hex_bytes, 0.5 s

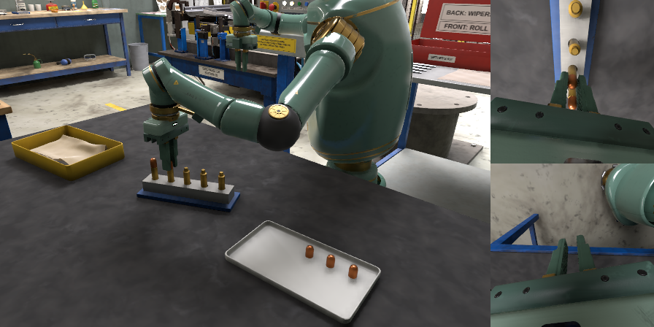R -15 292 1445, -1 100 0, 88 1 -48, 16. L -187 398 821, -2 100 -1, -46 -1 -89, 15. Base. Camera 486, 0 44 90, 100 0 0

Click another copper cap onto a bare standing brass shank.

800800800800800800DA47FF8027A1800800800FFF800800800
